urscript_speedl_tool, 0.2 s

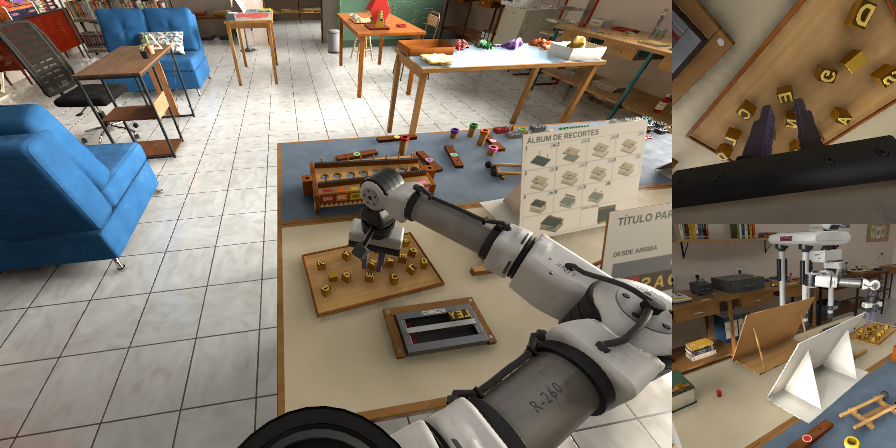R 87 538 429, 0 100 0, -96 0 27, 24. Base. Head -8 43. Camera 606, 0 69 73, 100 0 0

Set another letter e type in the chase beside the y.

speedl(in_tool([-0.001, 0.008, 0.049, 0.00, 0.00, 0.00]), a=5)
rq_move(199)
set_base([0.000, 0.000, 0.00])
set_head([0.00, 0.00])
